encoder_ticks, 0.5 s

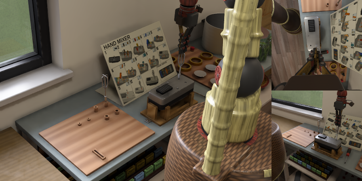R joints 42 20 32 83 0 44 -127, 480 -399 282, 1 -1 -100, 100 -8 1, 0. Torso joints 378. Base. Camera -334 888 1038, 53 -64 -55, -75 -66 5
2522,2276,2410,2998,2049,2549,604,0,378,0,0,2048

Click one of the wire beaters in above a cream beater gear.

2508,2268,2407,3003,2048,2563,655,40,377,0,0,2048
